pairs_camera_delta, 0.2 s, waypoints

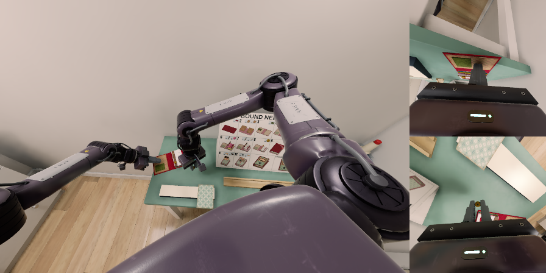R -53 146 659, 0 62 78, -81 45 -36, 12. L -252 132 739, 63 28 72, -33 -74 58, 0. Base. Head -29 52. Camera 1482, 0 -62 -79

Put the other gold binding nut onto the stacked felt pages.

R: position x=-49 y=-29 z=+24 rotation rx=+0.5 ry=-1.2 rz=-1.0 grip=-5 | L: position x=+0 y=+2 z=+2 rotation rx=-0.1 ry=-0.2 rz=+0.1 grip=+1 | base forward=+0 left=+0 turn_left=+0.0 | head pan=+0.1 tilt=+0.0
